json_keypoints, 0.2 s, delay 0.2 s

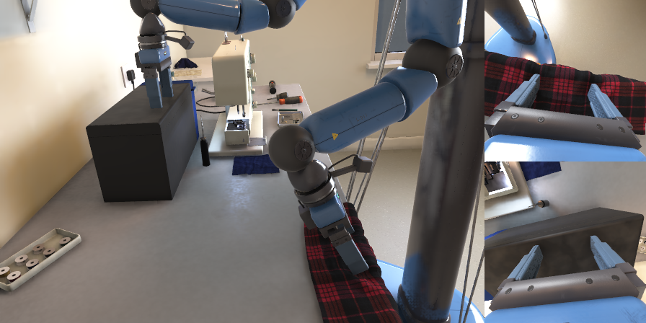R 606 1 218, 0 0 -100, 0 100 0, 94. L 188 343 18, -47 -2 -88, -4 100 0, 94. Camera 312 901 449, 10 -90 -42, -99 -8 -6
{"right": {"points": [605.9, 0.8, 337.9, 605.9, -56.2, 217.9, 605.9, 57.8, 218.0]}, "left": {"points": [244.4, 345.1, 124.0, 185.5, 399.8, 18.2, 189.9, 285.9, 18.3]}}

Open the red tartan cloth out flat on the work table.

{"right": {"points": [605.9, 1.6, 337.8, 605.9, -55.4, 217.8, 605.9, 58.6, 217.8]}, "left": {"points": [249.7, 344.7, 119.9, 191.1, 399.6, 14.1, 195.5, 285.6, 14.0]}}
